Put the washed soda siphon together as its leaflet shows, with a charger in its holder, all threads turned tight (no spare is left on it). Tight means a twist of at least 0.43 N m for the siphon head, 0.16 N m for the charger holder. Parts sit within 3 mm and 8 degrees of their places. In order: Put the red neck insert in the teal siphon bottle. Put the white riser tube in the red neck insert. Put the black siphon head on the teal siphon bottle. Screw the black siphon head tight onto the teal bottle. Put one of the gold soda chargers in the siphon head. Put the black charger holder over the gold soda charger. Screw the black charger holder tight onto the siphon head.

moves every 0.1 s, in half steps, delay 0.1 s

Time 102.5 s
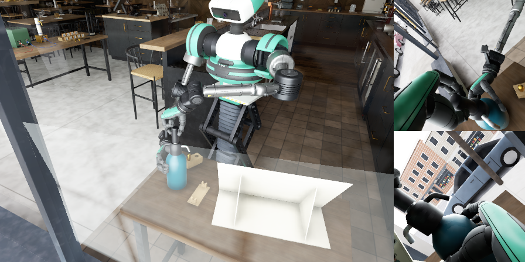C531 R477667470568501427427500432084t516492624i520591625m504592625r487591622l472591609e478639598 L479627470499600499570500429021t516471624i524436625m506435625r490459557l479459552e575577469

L499500502500618500500t499482495r499499499l500499499
L499500504500620500500e365490555
L499500504500606500500
Rt500511502 L499498504501566498500r500499499
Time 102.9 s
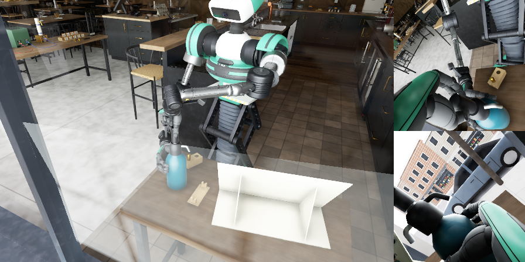C531 R477667470568501427427500432084t516492624i520591625m504592625r487591622l472591609e478639598 L479627470498600500500500400021t516471624i524436625m506435625r490458556l478458551e550577478

hold
hold
Lt498488497i499506499m500506498r500499500
Lt498489497i499505499
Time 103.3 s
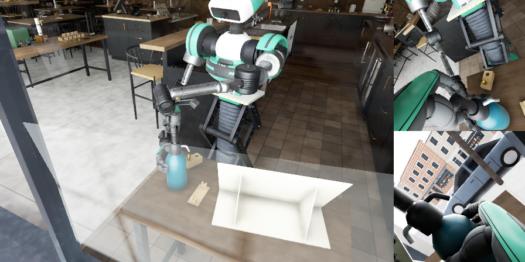C531 R477667470568501427427500432084t515492624i520591625m504591625r487591622l472591609e478639598 L479627470499600500489500401021t515472625i524436625m506435625r490457556l478458551e546577481

Lt499495499i500502499m500503499
L497498501t501500500i500500499m500500499r500501500
L500498500t500501500i500499500m500499500
L500500500t500501500i500498500m500498500
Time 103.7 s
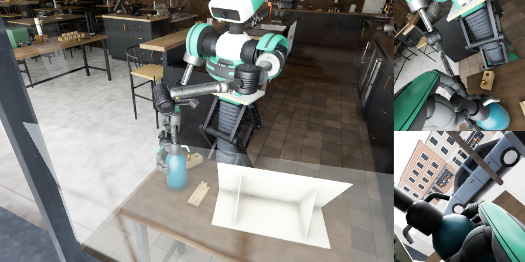C531 R477667470568501427427500432084t515492624i520591625m504591625r487591622l472591609e478639598 L479627470500600500489500401024t516473625i524435625m506434625r490458556l478458551e546577481

L502502501500468500500t500502500i500498500m500498500
L500502500500424500500t500503500i500496500m500497500e591510449
L503500497500394500500
L504498500501384503500e634502447
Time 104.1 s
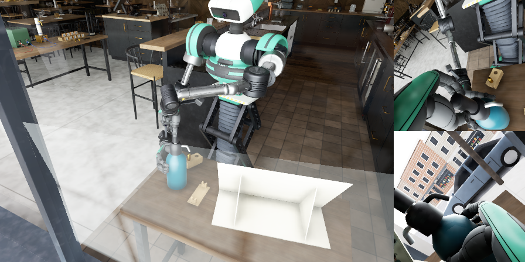C531 R477667470568501427427500432084t515491624i520590625m504591625r487591622l472591609e478639598 L479627470500600499530499405030t516476625i524431625m506431625r490458556l478458551e560578474

L504498501501382503500r500500503l500502504
L501498503501382503500r500501503l500501503
Ri501492501m499497500 L499496502501388503500r500501507l501502506e591474486
L499498502501398503500t499500500r500500504l500500503
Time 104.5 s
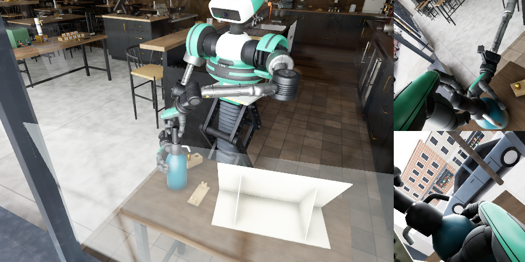C531 R477667470568501427427500432084t515491624i521590625m504591625r487590622l472591609e478639598 L479627470500600499589500454032t516477625i524430625m506430625r490459560l478460555e582576468

L501498503501404503500r500500503l500500503
L501500503499408502500r500500502l500500502
L499498502499410502500r500500502e511490500
L499500502500404500500r500500502e489518500
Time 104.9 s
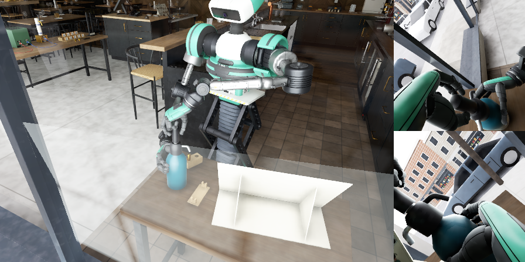C531 R477667470568501427427500432084t515491624i521590626m504591625r487590622l472591609e478639598 L479627470499600500599501516032t515477625i524430625m506430625r490459564l478460558e588570468

L499500502500394500500r500500502l501500501
L497500501498386499500
L498498499498382499500t500498500m500501500r500501501l501501501
L498496499498410499500t500493500i500505500m500505500
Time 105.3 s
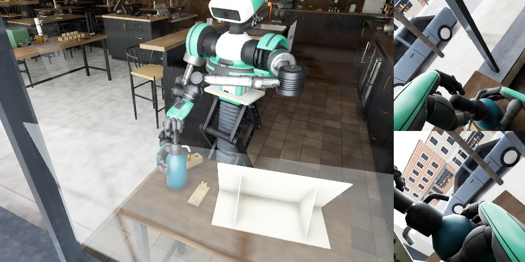C531 R477667470568501427427500432084t515491624i521590626m504591625r487590622l472591609e478639598 L479627470499600500561500580031t515476625i524430625m506430625r490459566l479460559e578573469

L500496500498452499500
Lt500498500i500505500m500505500
L503502499i500505500m500501499
L500502500501528498500t501493499i499501500m500503499e519494496
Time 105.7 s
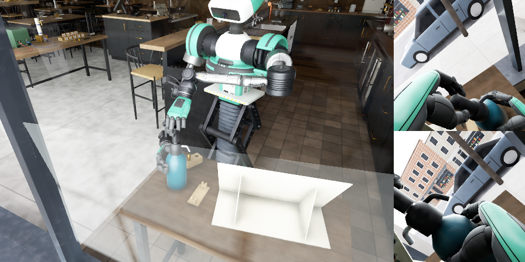C531 R477667470568501427427500432084t515491624i521590626m504591626r487590622l472591609e478639598 L479627470499600499543501590024t514474625i524436625m506435626r490460566l479461560e573574470

L499502502501572498500t502484496i499503499m500505498r500500498l500499498
L502500501500604500500t502478493i499506497m500508497r500500497l500500497
L503500499499612502500t501478493i499509497m500509497e571500493
L503500499499610502500t500480494r500500497l501500497e548490497
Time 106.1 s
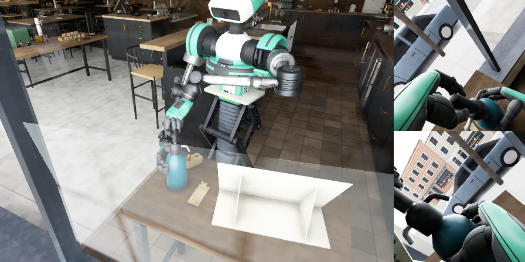C531 R477667470568501427427500432084t515492624i521590626m504591626r487590622l472591609e478639598 L479627470500600500586500551021t516471625i524435625m506435625r490460563l479461557e585573468

L499500497501602503500t500481494r500500497
L496498499501596503500l501499498
L496500499501594503500r500500497l500500498
L498500499501596503500
